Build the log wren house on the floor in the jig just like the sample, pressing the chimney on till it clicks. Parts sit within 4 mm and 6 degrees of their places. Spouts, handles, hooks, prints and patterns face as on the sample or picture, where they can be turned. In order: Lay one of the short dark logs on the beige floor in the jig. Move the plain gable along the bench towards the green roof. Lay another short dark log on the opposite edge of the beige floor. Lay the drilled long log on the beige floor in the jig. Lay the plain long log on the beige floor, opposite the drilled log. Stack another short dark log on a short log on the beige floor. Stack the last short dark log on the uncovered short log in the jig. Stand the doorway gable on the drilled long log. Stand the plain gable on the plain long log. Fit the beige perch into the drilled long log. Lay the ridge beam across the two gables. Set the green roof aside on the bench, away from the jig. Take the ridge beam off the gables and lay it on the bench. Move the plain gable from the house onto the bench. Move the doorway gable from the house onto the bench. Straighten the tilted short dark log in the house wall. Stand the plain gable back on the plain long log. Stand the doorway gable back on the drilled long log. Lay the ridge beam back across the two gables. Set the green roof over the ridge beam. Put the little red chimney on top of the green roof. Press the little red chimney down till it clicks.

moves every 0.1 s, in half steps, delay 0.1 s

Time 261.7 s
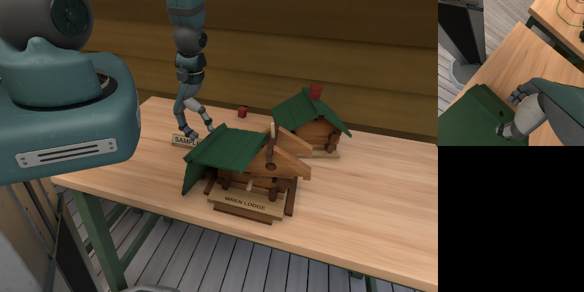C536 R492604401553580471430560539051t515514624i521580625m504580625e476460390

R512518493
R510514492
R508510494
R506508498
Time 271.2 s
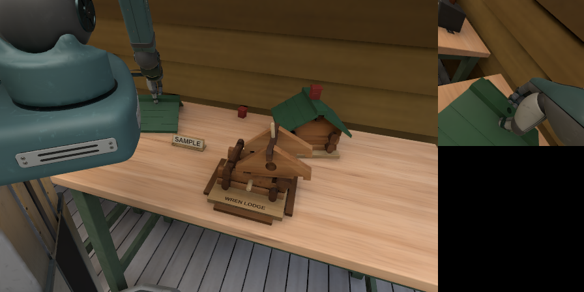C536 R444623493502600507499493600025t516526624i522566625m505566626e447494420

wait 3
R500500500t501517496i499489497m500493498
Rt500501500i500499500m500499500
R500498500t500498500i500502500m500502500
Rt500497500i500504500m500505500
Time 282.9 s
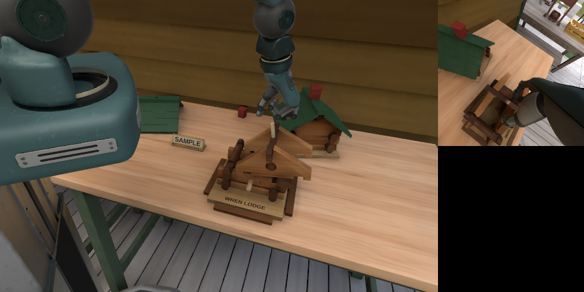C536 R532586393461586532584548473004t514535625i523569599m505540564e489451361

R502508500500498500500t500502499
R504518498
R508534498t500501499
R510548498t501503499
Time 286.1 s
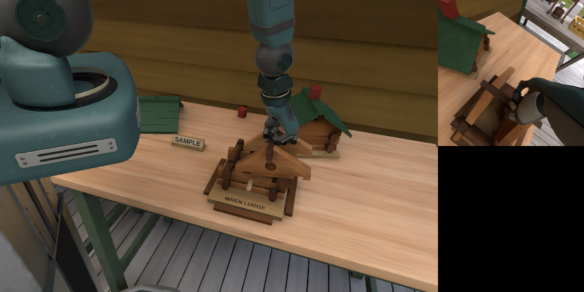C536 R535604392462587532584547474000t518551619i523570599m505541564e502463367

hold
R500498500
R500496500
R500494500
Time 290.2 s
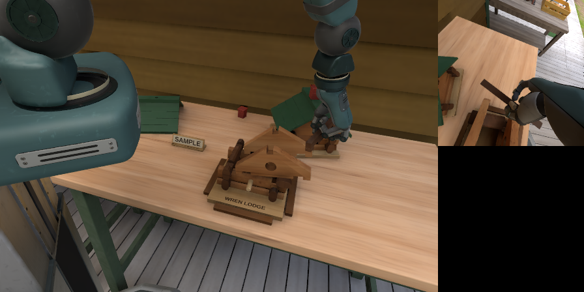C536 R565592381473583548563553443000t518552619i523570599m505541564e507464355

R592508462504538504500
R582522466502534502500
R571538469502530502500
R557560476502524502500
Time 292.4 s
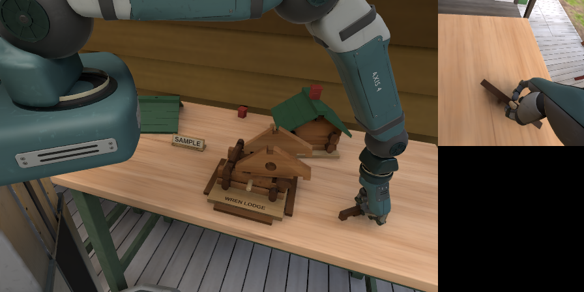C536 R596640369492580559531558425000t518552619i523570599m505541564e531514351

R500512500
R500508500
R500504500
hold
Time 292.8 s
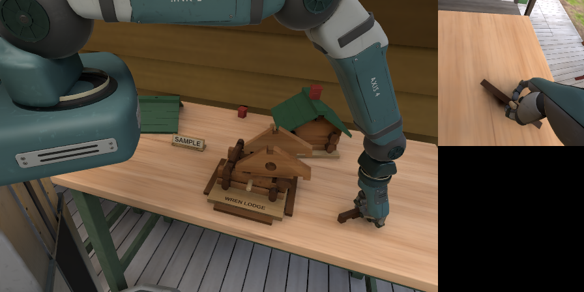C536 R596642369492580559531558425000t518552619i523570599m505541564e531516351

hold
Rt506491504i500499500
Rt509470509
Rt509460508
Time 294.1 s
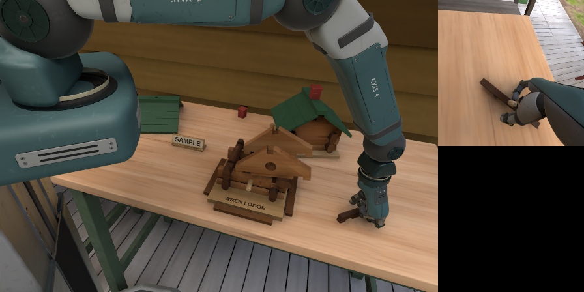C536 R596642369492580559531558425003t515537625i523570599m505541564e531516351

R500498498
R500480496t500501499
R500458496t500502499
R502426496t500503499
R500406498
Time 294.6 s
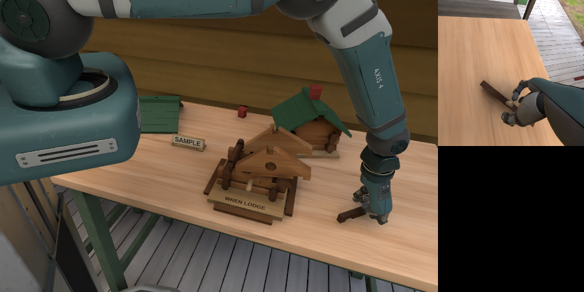C536 R596636369492580559531558425001t515539624i523570599m505541564e530512351

R500412500
R500436500
R500468500
Rt500499500
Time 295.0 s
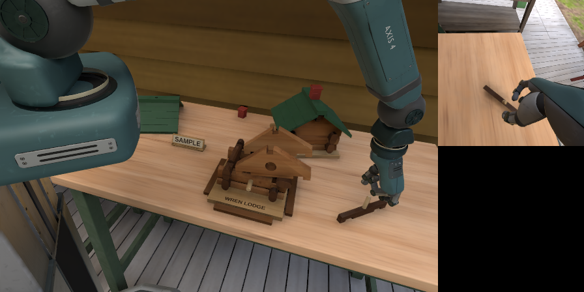C536 R597619368493580559531558425000t515541624i523570599m505541564e527497350

hold
hold
R498490502t527511496i500488488m500510519
R496478504500498500500t545526484m500517525
R480464509500492502500t545541468i499490490m500515520
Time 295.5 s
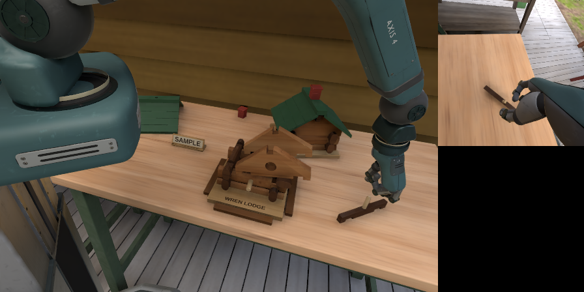C536 R596617369492581559531558425000t543550620i523561589m505548581e527495350

R461454518498484502500t525545458
R437450529498474502500t506530472m500503503
R418450538496468504500t496516485m500502501
R408452544496464506500t495505497
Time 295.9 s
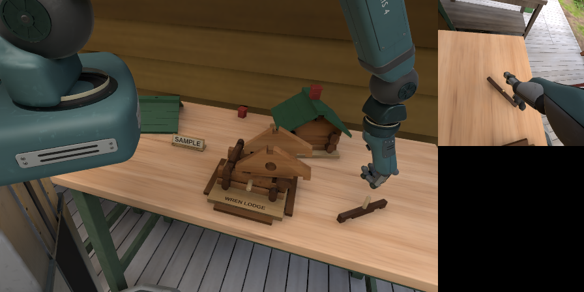C536 R584608374482581555542557430000t567593581i522557586m505557590e521482353

R406452546496460506500t497502500
R406452546496460506500t499501500
R406454546496460506500
R406456546496460506500
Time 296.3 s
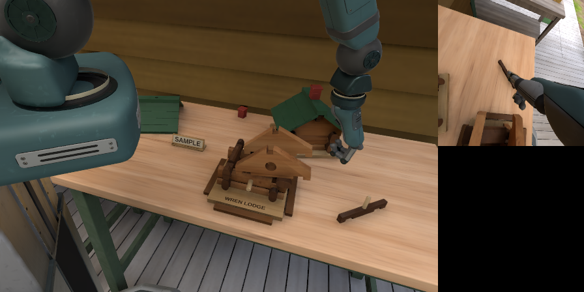C536 R566599382467582547556557441000t565595580i522557585m505558590e513472357

R408460546496458506500
R410462546496458506500
R410464546498460506500
R414470544498460506500
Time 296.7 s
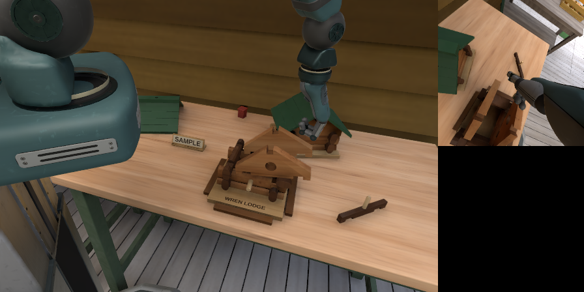C536 R547591391452581534570558458000t565596580i522557585m505558590e502461362

R420480543498462506500
R436504533498470504500
R457526524498480502500
R477538513498488502500
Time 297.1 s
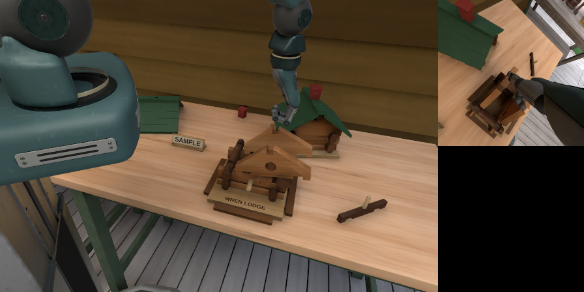C536 R531589398444580520576560475000t565596580i522557585m505558590e494456366

R494534506
R500520500500500500500
R500506500
hold
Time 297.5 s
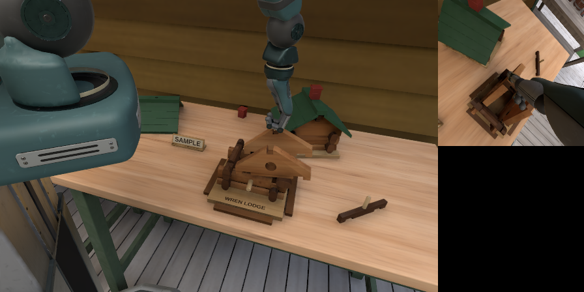C536 R529595399442580517576560477000t565596580i522557585m505558590e497460370

hold
Rt504494502
Rt501491505
Rt501491505
Rt503490503
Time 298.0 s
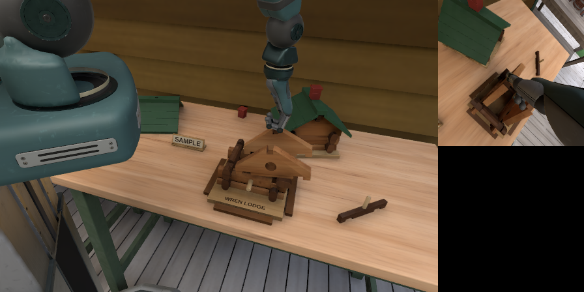C536 R529595399443580518576560477000t566591582i522557585m505558590e497460370

Rt505491501
Rt506491500
Rt506492500
hold
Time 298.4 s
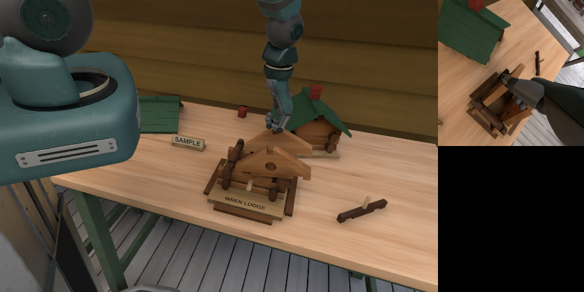C536 R529595399443580518576560477000t571579585i522557585m505558590e497460370

Rt502497500
hold
hold
R500510500
R500524500
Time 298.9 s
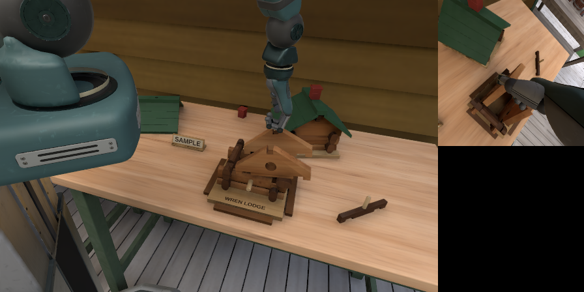C536 R529595399443580518576560477000t574575585i522557585m505558590e497460370

R500542500
R502556502
R500560502
R500554504
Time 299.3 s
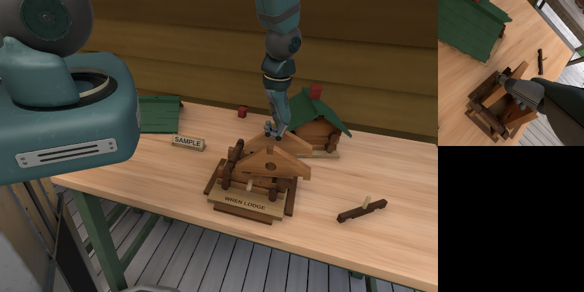C536 R529602399442580517576560477000t574574585i522557585m505558590e501465372

R502536504
R502520502
R502508502t499500500
hold
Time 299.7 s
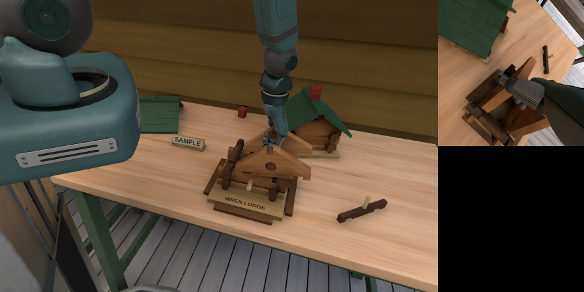C536 R529611400442580517576560477000t574574585i522557585m505558590e505471375

hold
Rt499501499
Rt488509496
Rt489509497
Rt489507497
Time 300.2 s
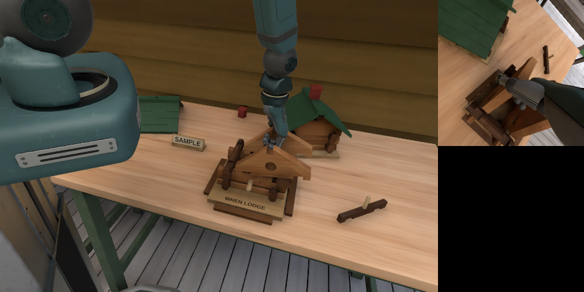C536 R530611400443580518577560477000t567579583i522557585m505558590e505471375

Rt489505495
Rt490504494
Rt492504493
Rt493504494
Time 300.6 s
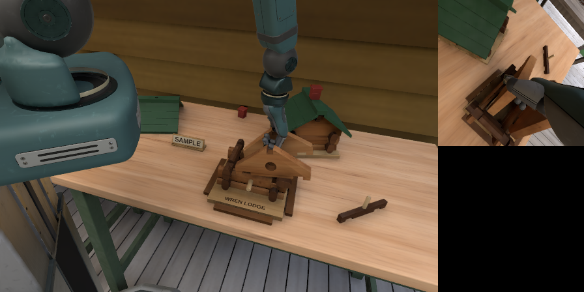C536 R530611400443580518577560477000t558585579i522557585m505558590e505471375

Rt493504495
Rt492503495
Rt492503495
hold
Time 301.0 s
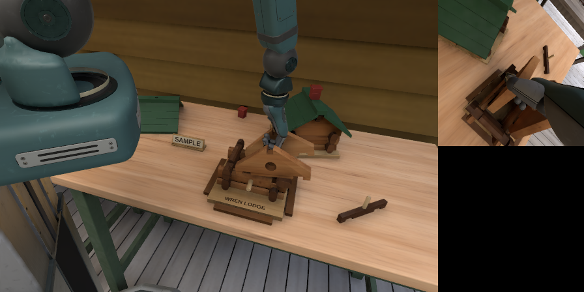C536 R530611400442580518576560477000t557587574i522557585m505558590e505471375

hold
R500496500
R500492500
R500482500
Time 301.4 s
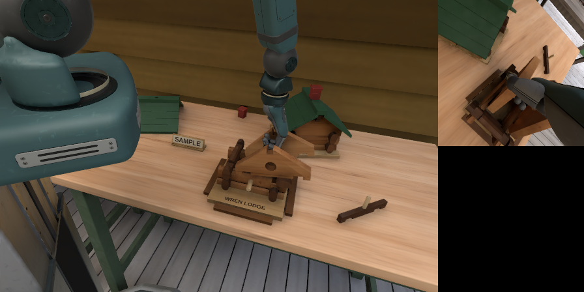C536 R530611400442580518576560477000t557588572i522557585m505558590e505471375

R500474500
R500462500
R500456498
R500460498
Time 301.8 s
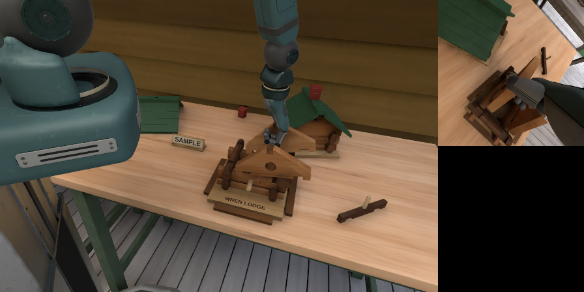C536 R530606400443580518576560477000t557588572i522557585m505558590e503468374

R500472500
R500486500
hold
hold
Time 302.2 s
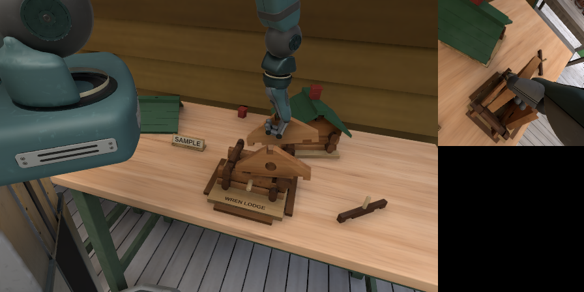C536 R530600400443580518576560477000t557588572i522557585m505558590e499463372

R500500500
hold
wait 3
R494492504
R483484511
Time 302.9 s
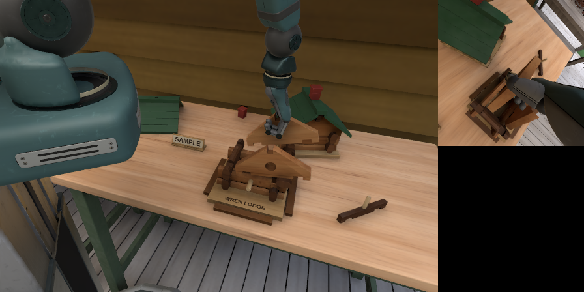C536 R529599400442580518576560477000t557588572i522557585m505558590e499463372

R471478525
R460478538
R454484554
R449490564
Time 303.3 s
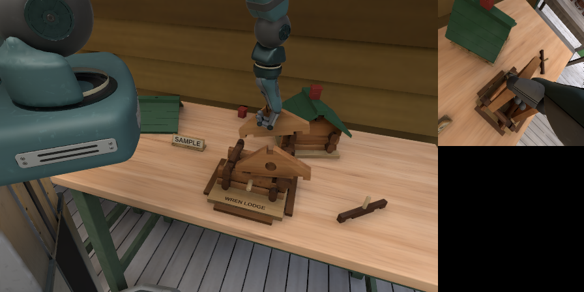C536 R523596406443580518576560477000t557588572i522557585m505558590e495460374

R447498570
R445502574
R447504574
R447506574
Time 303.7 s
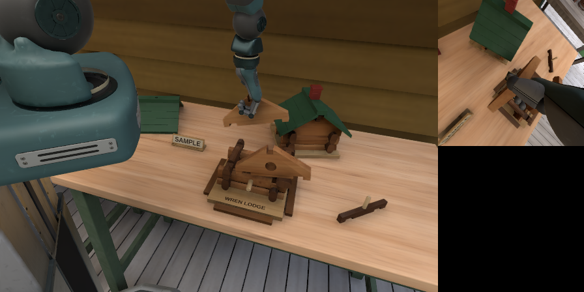C536 R512595421442580517576560477000t557588572i522557585m505558590e488460381

R449508572
R451510572
R457522568
R465536565
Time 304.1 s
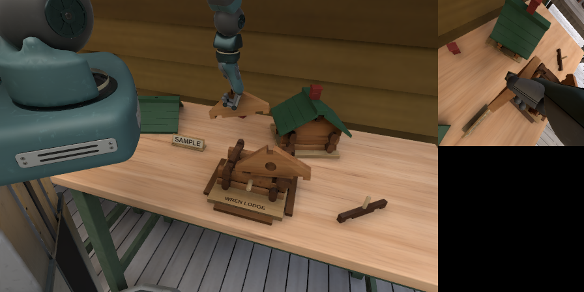C536 R501597436442580517576560477000t557588572i522557585m505558590e482463390

R475552559
R484562555
R486568553
R488570552
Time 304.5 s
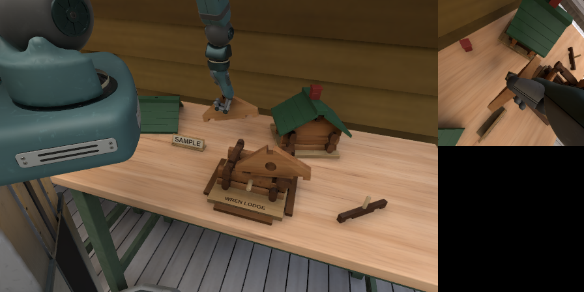C536 R496611450442580517576560477000t557588572i522557585m505558590e481476403

R488566548
R490558542
R493542532
R495528520
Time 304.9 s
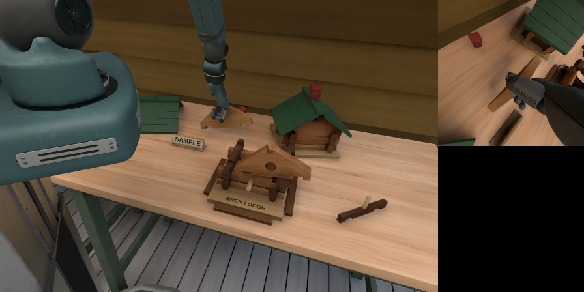C536 R494622458442580517576560477000t557588572i522557585m505558590e481487409

R498512508
hold
hold
hold
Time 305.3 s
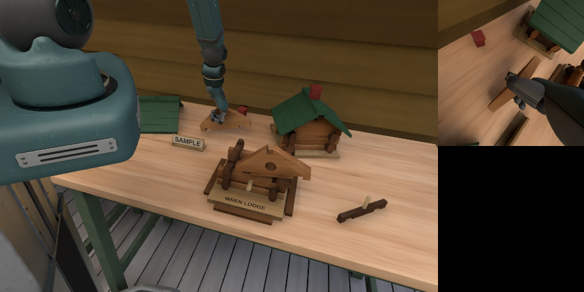C536 R493625460442580517576560477000t557588572i522557585m505558590e480491411

R500500500
R500504500
R500510500
R502516498
R504522498
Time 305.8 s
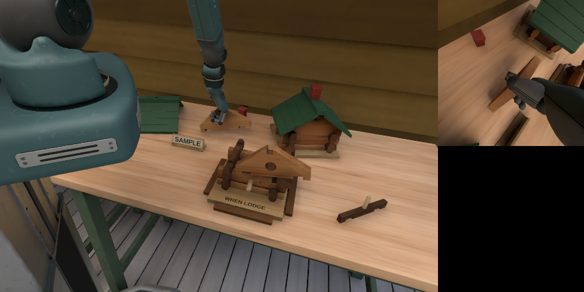C536 R493626460442580517576560477000t557588572i522557585m505558590e480491412

R508522498
R508520496
R508518496
R508520496
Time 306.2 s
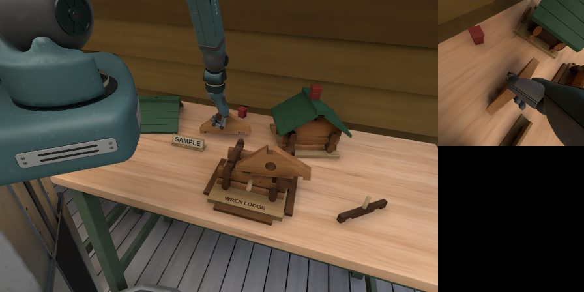C536 R495630460442580517576560477000t557588572i522556585m505558590e482496413

R508518496
R508514498
R506508498
R502504498
